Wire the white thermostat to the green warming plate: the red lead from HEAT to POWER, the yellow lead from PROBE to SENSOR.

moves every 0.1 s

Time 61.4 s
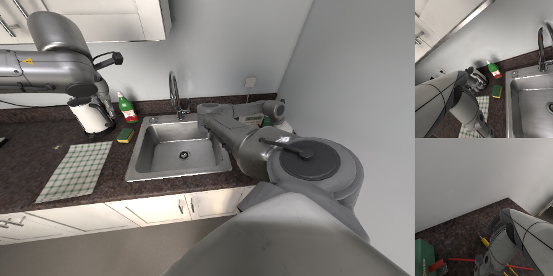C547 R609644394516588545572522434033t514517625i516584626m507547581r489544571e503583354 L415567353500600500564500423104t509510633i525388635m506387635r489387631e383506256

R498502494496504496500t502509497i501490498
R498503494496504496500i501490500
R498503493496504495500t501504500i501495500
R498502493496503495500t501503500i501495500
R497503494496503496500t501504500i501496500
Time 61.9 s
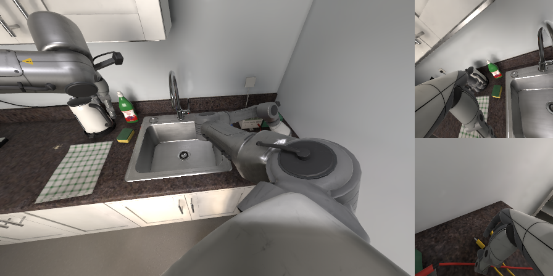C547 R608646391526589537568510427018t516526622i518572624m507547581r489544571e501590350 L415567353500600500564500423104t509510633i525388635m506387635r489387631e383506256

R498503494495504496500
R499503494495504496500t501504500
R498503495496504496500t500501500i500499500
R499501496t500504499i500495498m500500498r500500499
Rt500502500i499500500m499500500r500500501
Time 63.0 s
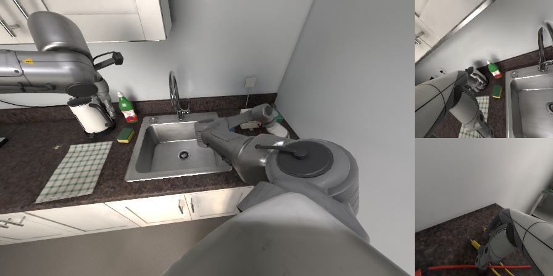C547 R608649389534590528563500423009t517532622i518568624m507547580r489543572e502596347 L415567353500600500564500423104t509510633i525388635m506387635r489387631e383506256

R508510505499500500500e512503504
R505512502
R501511500
R500508499
R499505498
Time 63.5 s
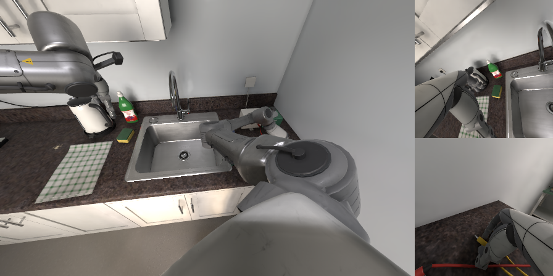C547 R610655391534590527563499423009t517532622i518568624m507547580r489543572e506598347 L415567353500600500564500423104t509510633i525388635m506387635r489387631e383506256

R500503498
hold
R500502499t500500501i499501500
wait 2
Rt500502501i500497501
R500503498t500504501i500496501
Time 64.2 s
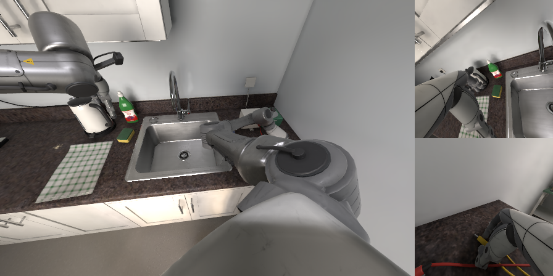C546 R610655391534590527563499423008t517533622i518568623m507547580r489543572e507599347 L415568353500600500564500423104t509510633i525388635m506387635r489387631e384506257

hold
Rt501504500i501496500
R500503499t501504500i501495500
Rt500500501i499500500
Rt501508498i501493497m500500498r500500498
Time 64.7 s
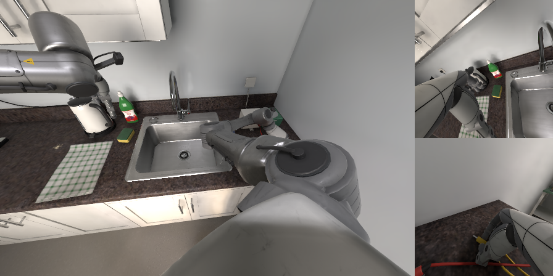C546 R610655391534590527563499423002t518537622i519563623m507547580r489543572e507599348 L415567353500600500564500423104t509510633i525388635m506387635r489387631e384506257

Rt501516495i502486493m500500496r500500497
Rt502521491i504481489r500500497
Rt502519492m500500497r500500497
Rt502519492i504482490m500500497r500500497
Rt502519493m500500497r500500497
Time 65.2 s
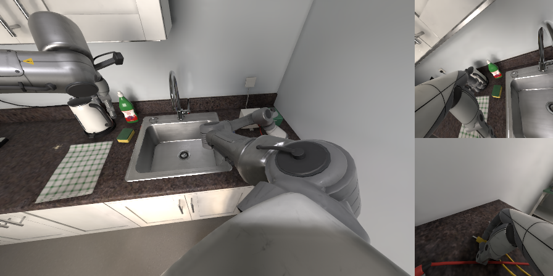C547 R610656391534590527563500423000t518540621i519561622m507547575r489544567e507599347 L415567353500600500564500423104t509510633i525388635m506387635r489387631e384506256

Rt502519493m500500497r500500497
Rt502519493m500500497r500501497
Rt502519493m500500497r500501497
R500497498t502519492m500500497r500501497
R500488498t502519492m500500497
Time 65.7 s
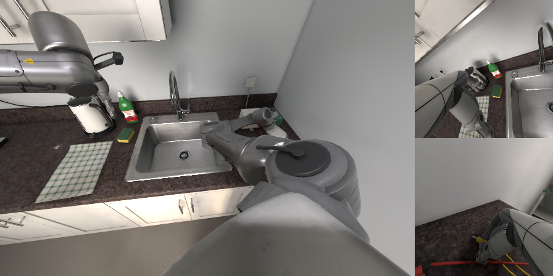C547 R610655391534590527563500423000t518540621i519561622m507548570r489545562e506599347 L415567353500600500564500423104t509510633i525388635m506387635r489387631e383506256

R497477499500497500500t501517493i503484491m500501497r500501498
R493468500500491500500t501511496i502489495
R488465500500486500500t500507498i500492497r500501499e476479500
R483466501501484500500t501507498r500501499
R479468502501483500500t501510497i502490495
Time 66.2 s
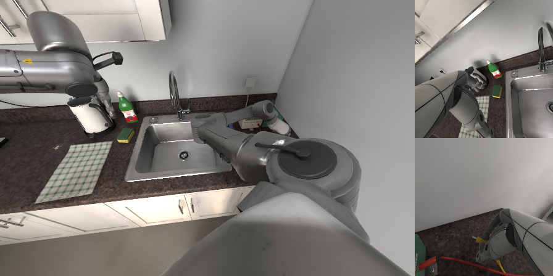C547 R605640392528590534577500436000t518540622i519562623m507548568r489546560e496589348 L415567353500600500564500423104t509510633i525388635m506387635r489387631e383506256

R476473503500483500500t501512495i503487493
R472478504500483500500t501514494i503486492
R469484504500483500500t501516493i502484491
R466489504500483500500t502518493i502483490e472485485
R464495504500483500500t502519492i502482489e474488483
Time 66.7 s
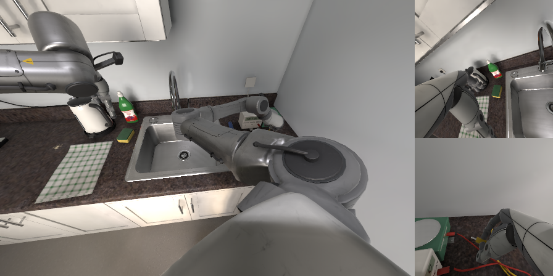C547 R587630396514590541595500467000t518541621i520561623m507548568r489546560e478578340 L415568353500600500564500423104t509510633i525388635m506387635r489387631e383506256

R465501505500484500500t502519492i502481489e476492482
R466506506500484500500t502519491
R469511509500483500500t502519491
R472516512500483500500t502520491
R477521513500483501500t502519492
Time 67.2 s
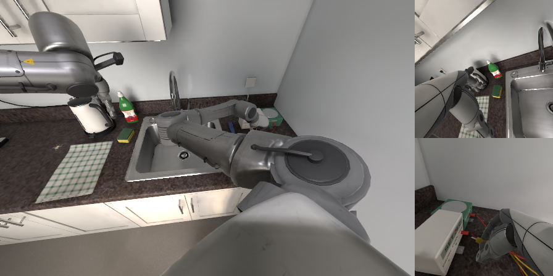C547 R570635401502590543600500495000t518541621i520561623m507548568r489546560e472578334 L415568353500600500564500423104t509510633i525388635m506387635r489387631e384506256

R483525513500483501500t503519492
R488526512500486501500t503519492
R494524509501492501500t503520491
R498516505501497500500t503520491
R500506501t503520491
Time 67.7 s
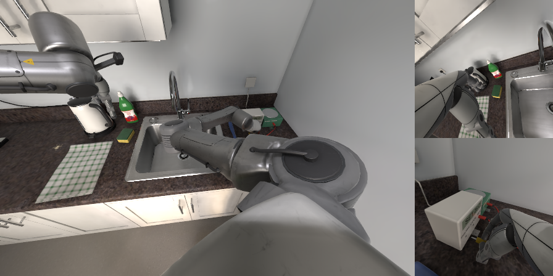C547 R564648407493590543599500516000t518541621i520561623m507548568r489546560e474585332 L415568353500600500564500423104t509510633i525388635m506387635r489387631e383506256

Rt502517493i502483491
Rt502512496i501489495
R500498498t502508497i500492496
hold
hold
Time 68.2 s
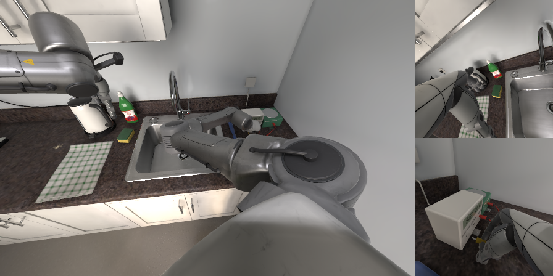C547 R564648407493590543599500516000t518540622i519562624m507548568r489546560e474586332 L415568353500600500564500423104t509510633i525388635m506387635r489387631e384506256

R500499501498502500500
R499498504496503500500e502490508
R498497506497502500500
R498498506
R499498505
